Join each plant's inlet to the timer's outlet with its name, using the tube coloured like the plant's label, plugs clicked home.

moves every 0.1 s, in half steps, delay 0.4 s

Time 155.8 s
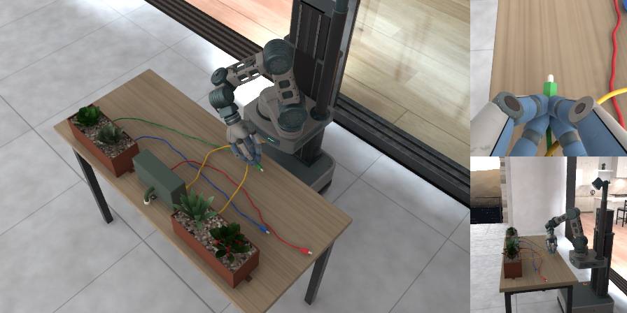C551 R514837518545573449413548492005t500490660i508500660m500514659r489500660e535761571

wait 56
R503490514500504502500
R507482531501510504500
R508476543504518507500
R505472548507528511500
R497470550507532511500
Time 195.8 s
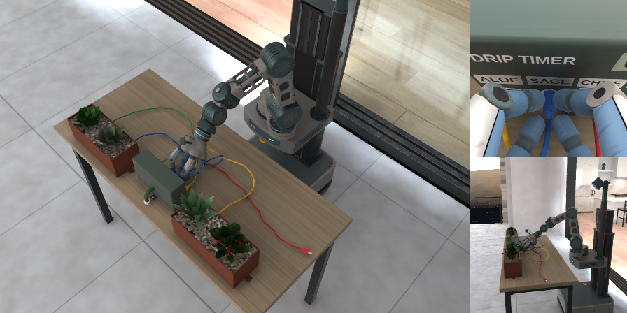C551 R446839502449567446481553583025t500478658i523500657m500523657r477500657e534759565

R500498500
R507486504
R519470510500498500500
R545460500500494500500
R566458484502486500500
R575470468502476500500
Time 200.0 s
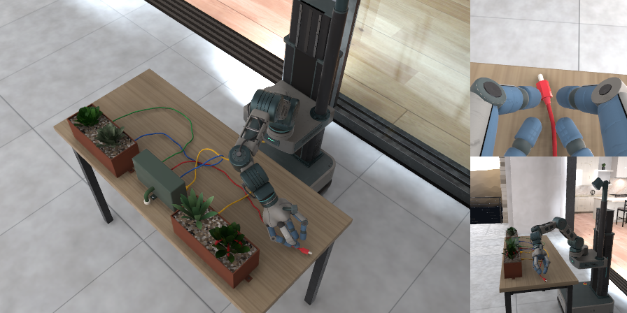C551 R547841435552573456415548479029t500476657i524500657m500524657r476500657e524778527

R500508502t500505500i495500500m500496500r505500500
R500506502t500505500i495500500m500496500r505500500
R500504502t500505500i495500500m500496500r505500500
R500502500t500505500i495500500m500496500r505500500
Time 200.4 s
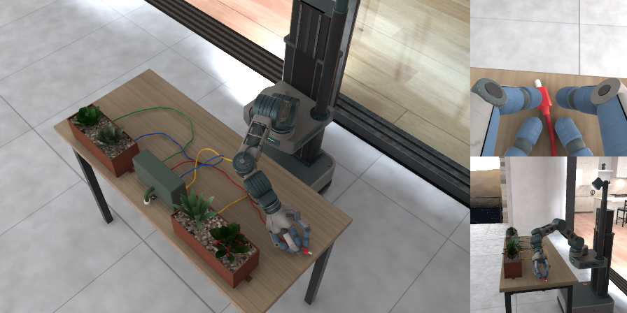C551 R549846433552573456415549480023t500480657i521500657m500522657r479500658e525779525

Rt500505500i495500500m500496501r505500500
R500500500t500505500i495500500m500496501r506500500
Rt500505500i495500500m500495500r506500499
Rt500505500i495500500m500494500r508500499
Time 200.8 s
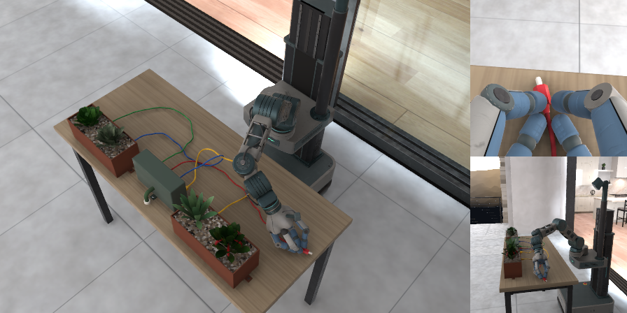C551 R549847434552573456415549480013t500485657i516500657m500517657r484500658e525779525

Rt500506499i494500499m500493499r509500498
R500496500t500507499i493500499m500498499r509500498
R500490500t500508498i492500498m500498498r505500497
R500478500t500508498i491500498r505500497
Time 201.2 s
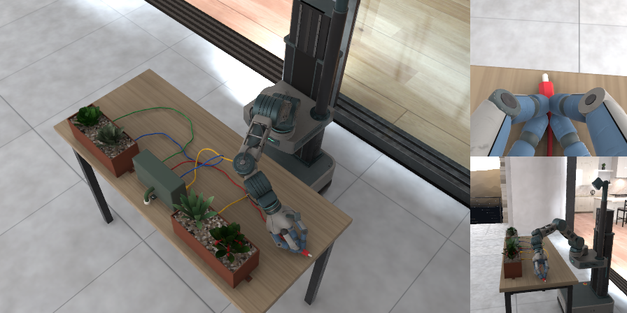C551 R549847434552573456415549480006t500490659i512500659m500515659r486500659e525779525

R500468500t500507497i493500496m500492497r510500496
R500460500t500510494i488500493m500487494r515500493
R500460500t500513492i483500490m500483492r520500490
R500472500t500514492i482500490m500482491r520500489
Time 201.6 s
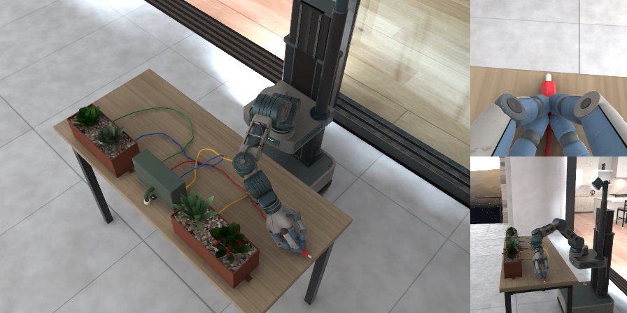C551 R549844434552573456415549480005t500491660i511500660m500515659r486500660e525779526

Ri482500490r520500490
R500500500t500513493
hold
Ri483500491m500484492r519500490
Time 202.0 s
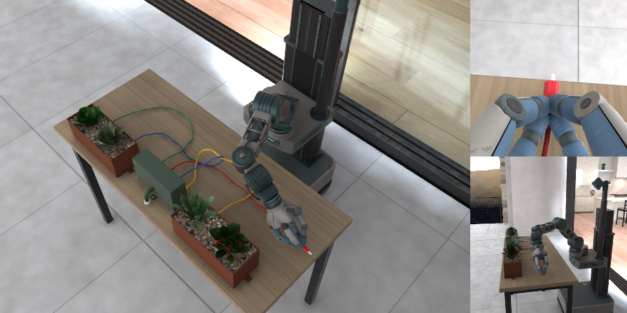C551 R549837434552573456415549480002t500492659i510500660m500513659r488500660e525777527

Ri482500490m500484491
hold
hold
hold
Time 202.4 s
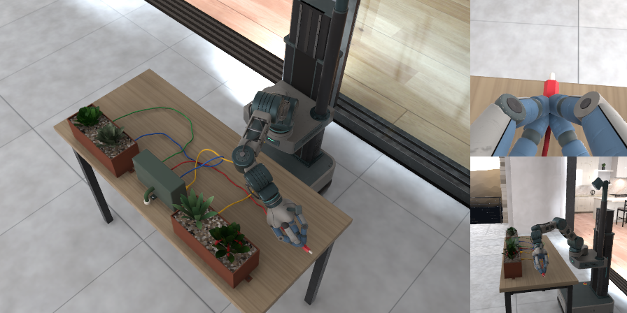C551 R549837434552573456415549480002t500492659i510500660m500513659r489500660e524777527

hold
R499498502
R490494509500508500500
R481488515500520500500e526474533
R479486517500530500500
R481488517500534500500
R479492517500538500500
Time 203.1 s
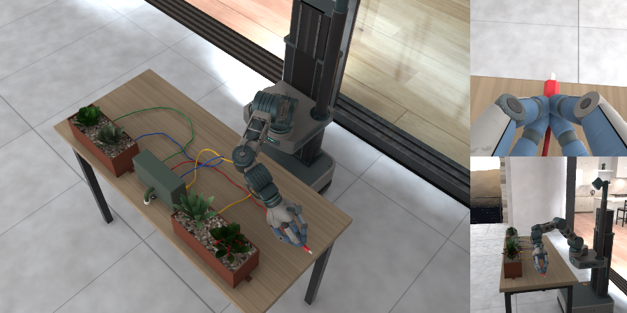C551 R548837434551573454415549482002t500492659i510500659m500513659r489500660e525776528

R481492517500538500500
R483492516500538502500
R481492517500538502500
R481492517500538500500
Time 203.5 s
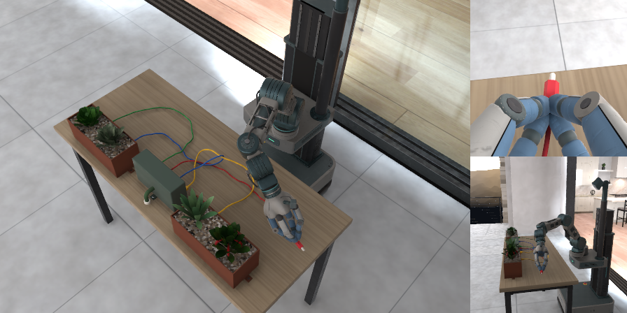C551 R543834437539572443413550503002t500492659i510500659m500513659r489500660e534769538

R481494515500538500500
R481496515500538502500
R483498516500538502500
R483498516500538500500
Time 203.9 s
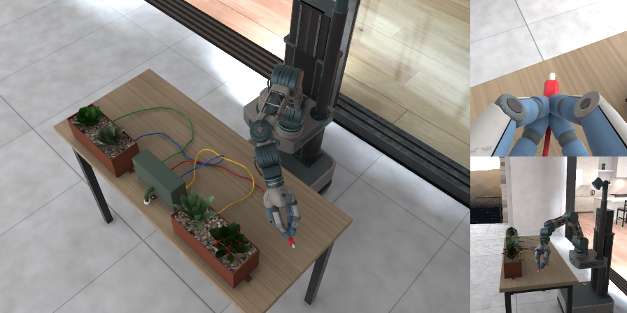C551 R539833441522572434417550526002t500492659i510500659m500513659r489500660e543764548

R481500515500540500500
R481502515500540502500
R483504514500538502500
R483506514499538502500
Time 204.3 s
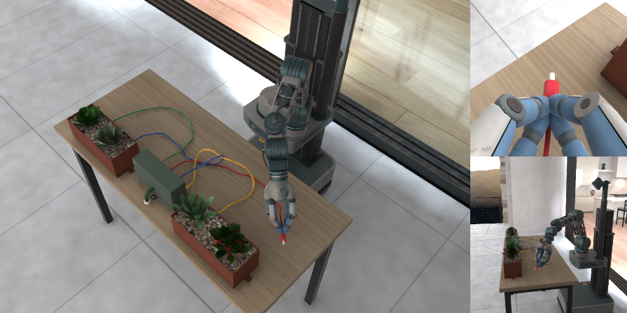C551 R534832444503572430428550548002t500492659i510500659m500513659r489500660e551761554

R482510512499538502500
R484512510500538500500
R481510507500538500500
R481510505500538502500
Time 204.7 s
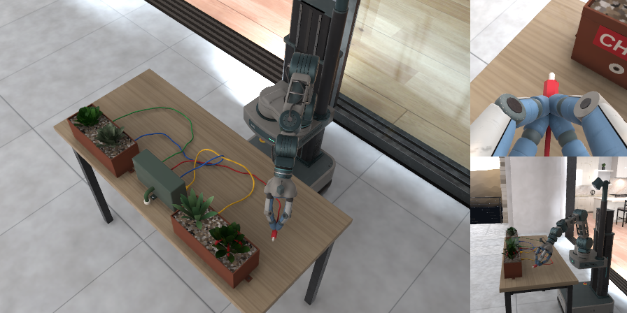C551 R529833447483571432445550567002t500492659i510500659m500513659r489500660e558761557

R480512501500538502500
R471516490500534502500
R461518483500528500500
R460516477500518500500
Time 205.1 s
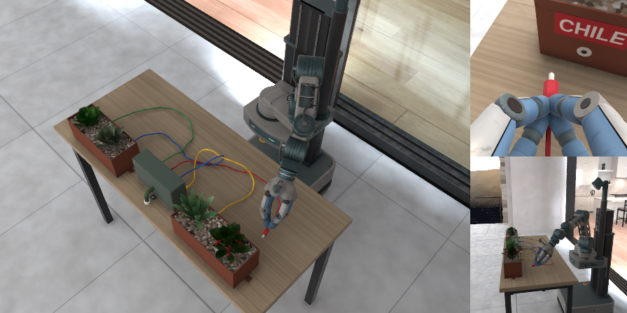C551 R525835449464571439465550579002t500492659i510500659m500513659r489500660e562763554

R467512475
R482506484
hold
hold
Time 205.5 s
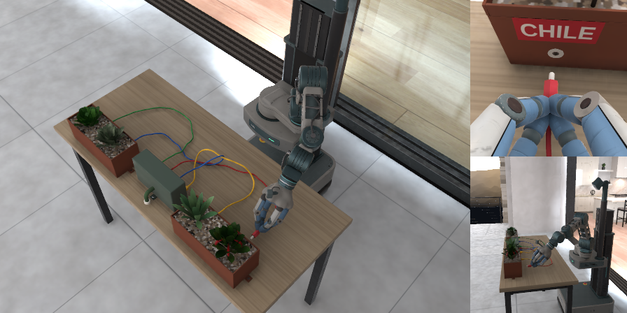C551 R517839446453571448482550585002t500492659i510500659m500513659r489500660e562767545

hold
hold
hold
hold
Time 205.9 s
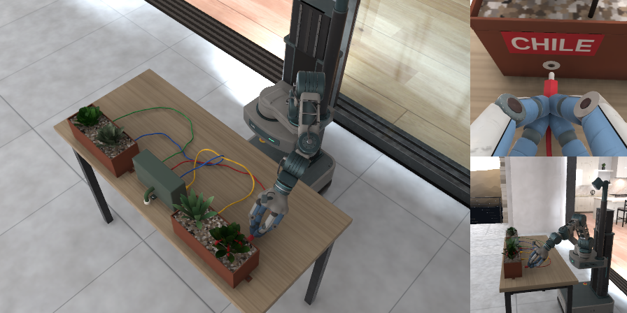C551 R515839444452571448482550585002t500492659i510500659m500513659r489500660e561768542

hold
hold
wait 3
R498500499
R493500496500498500500
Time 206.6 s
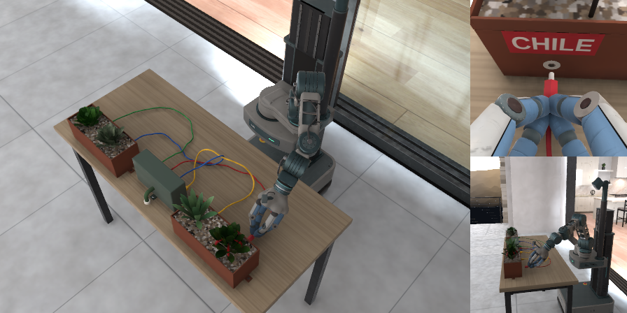C551 R515839444452571448482550585002t500492659i510500659m500513659r489500660e561768542

R492500494
R492500494
R494500493
R492498494
R492498494
R494500491
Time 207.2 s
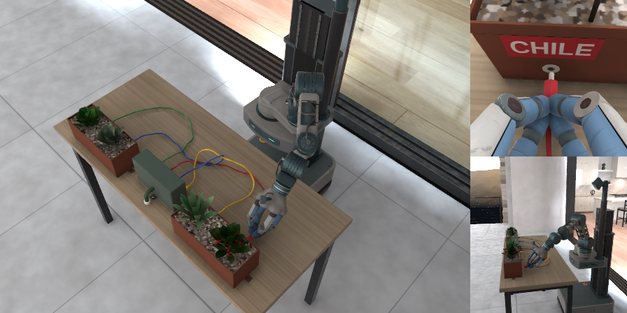C551 R513840443453571448481550585002t500492659i510500659m500513659r489500660e560768541

R492500492
R490498492
R488498491500500500500
R488498491
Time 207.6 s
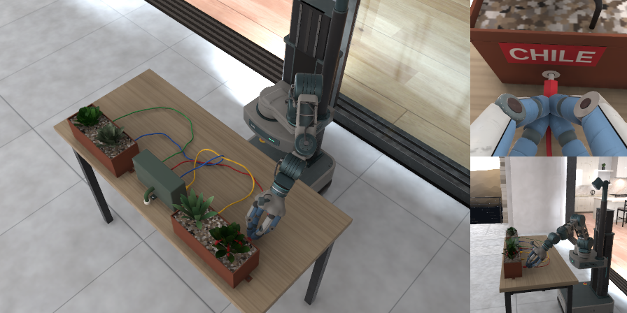C551 R512839441453571448481550585002t500492659i510500659m500513659r489500660e559769540

R486498491
R485496489
R483496488
R482498486
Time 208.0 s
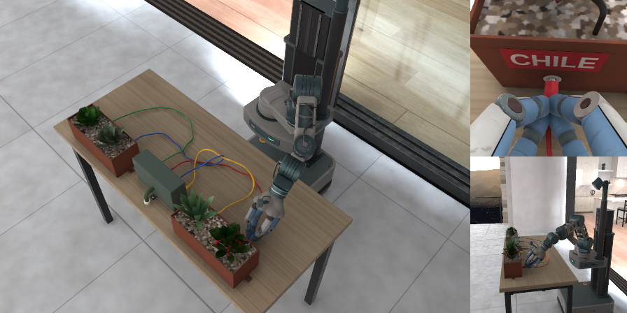C551 R511839440453572448481549585002t500492659i510500659m500513659r489500660e558770539

R482496486
R480496484i484500491m500485492r518500490
R477496483t500510495i487500493m500488494r515500493
R475496481
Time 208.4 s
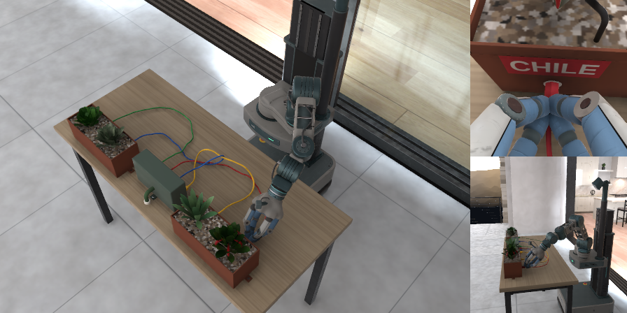C551 R510839439454572449481549585002t500492659i510500659m500513659r489500660e557770537

R471496480
R470496478
R477498481
R474498477t500511495i486500493m500486494r516500492
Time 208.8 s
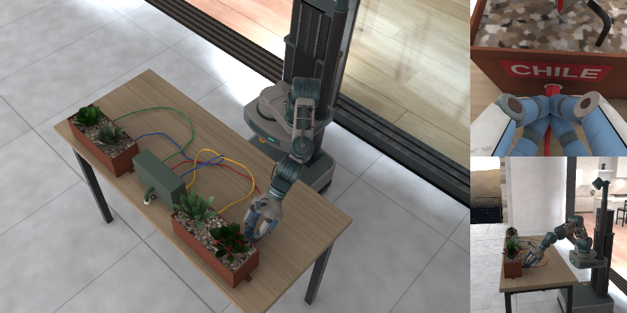C551 R510839438454573449481548586005t500492660i510500659m500515659r489500660e556771536

R498504499497500503500t500510495i487500493m500487494r515500492
R498504500
R495504497498500500500t500511494i486500493m500486494r516500492
Ri487500493m500488494r515500492
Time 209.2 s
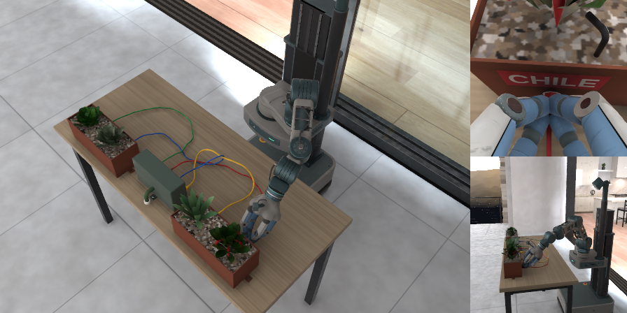C551 R508838437454573449481548586004t500491660i510500659m500515659r488500660e555771535

R495502495
hold
R496502499497500503500t500510495
R499502502
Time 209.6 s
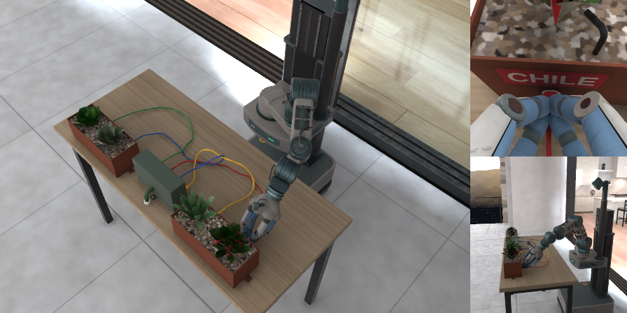C551 R508838438454573449481548585002t500492660i511500660m500513659r489500660e555771536

R500502502
hold
hold
hold
Rm500489495
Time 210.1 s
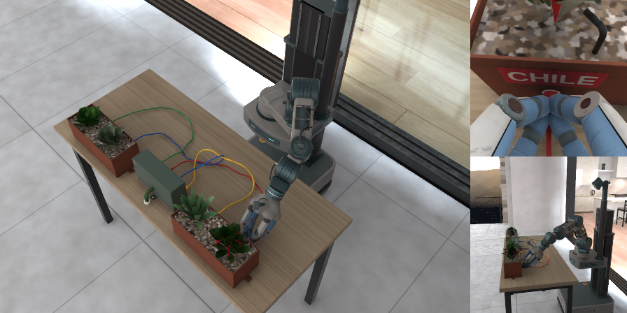C551 R508838438453571448481549585002t500492660i511500660m500513659r489500660e556770537

Rt500509495m500490495r514500493
R498502500500502500500t500499498i498500497m500499498r503500496
Rt500483499i515500499m500515500r485500499
Rt500476498i525500498m500521499r477500498
Rt500478499i523500499m500525500r475500498
Rt500486499m500515499r485500498
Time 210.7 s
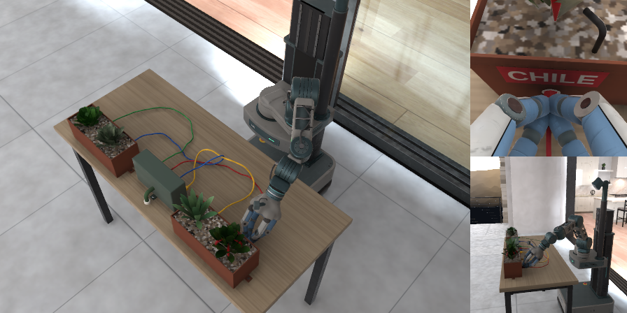C551 R508839438453571448481550585002t500491659i511500659m500512658r488500660e556770537

Ri508500500m500507500
Ri507500501r498500500
Ri507500501
Ri508500501
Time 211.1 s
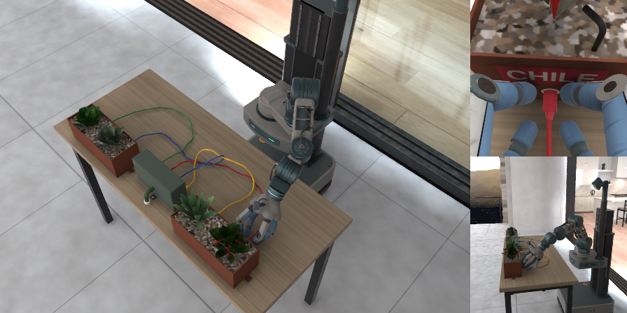C551 R509839438453571448481549585050t500466658i532500657m500535657r465500657e556771537

R498494500t500499500
R504482507i508500502
R514468515i508500502
R530454530
R543446543i498500500
R551442552i496500499
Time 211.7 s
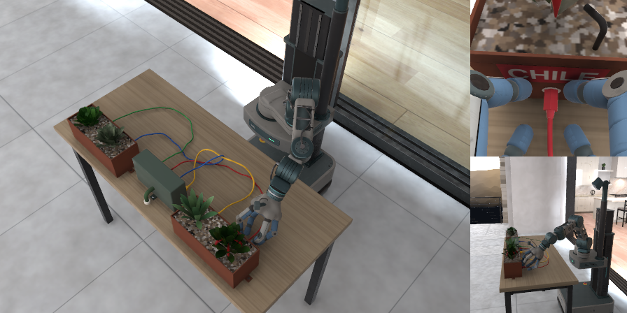C551 R509838438453571448481549585055t500463657i535500656m500537658r463500657e557770538

R557444556
R561446559
R562448561
R559454558i499500500
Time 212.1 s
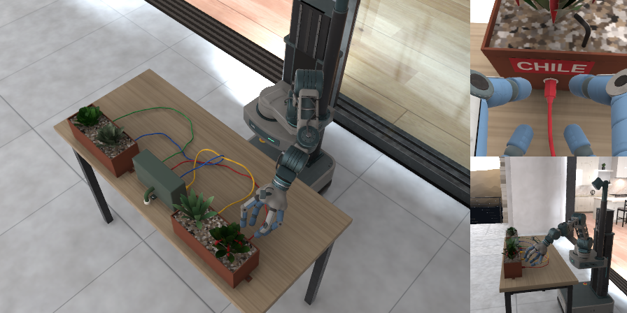C551 R516828445453571448481550585055t500463657i540500658m500537658r463500657e562765548

R554458553
R543468541
R527478528
R513490513
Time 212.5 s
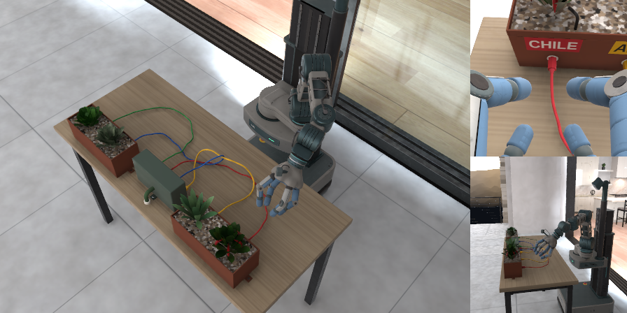C551 R529817458453571447481550585055t500463657i538500657m500537658r463500657e568760562

hold
hold
hold
hold
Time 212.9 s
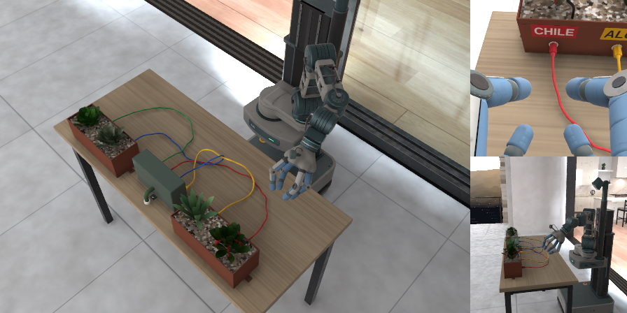C551 R537810466453571448481550585055t500463657i537500657m500537658r463500657e571759568

hold
hold
hold
hold
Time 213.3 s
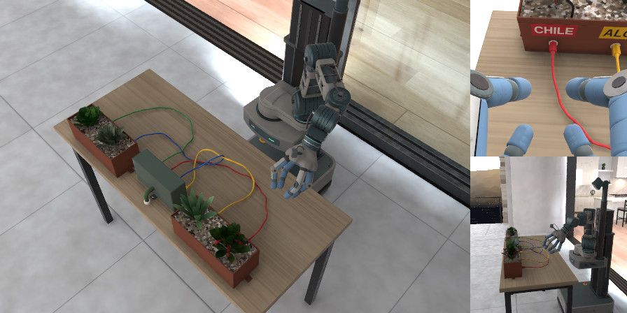C551 R537810466453571448481550585055t500463657i537500657m500537658r463500657e571759568

hold
hold
hold
hold
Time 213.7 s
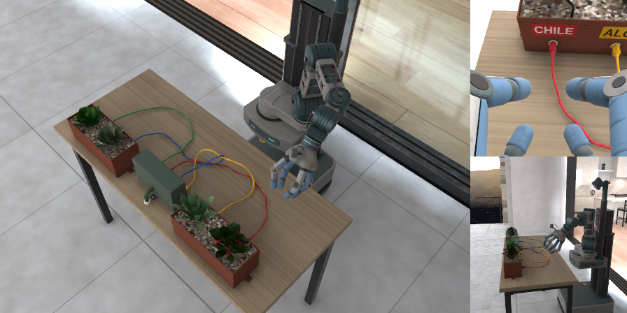C551 R537810466453571448481550585055t500463657i537500657m500537658r463500657e571759568

hold
hold
hold
hold
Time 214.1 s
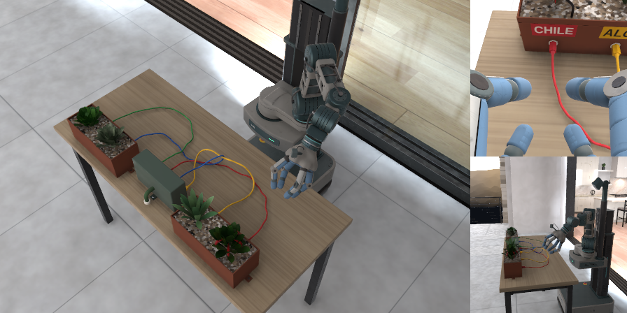C551 R537810466453571448481550585055t500463657i537500657m500537658r463500657e571759568

done
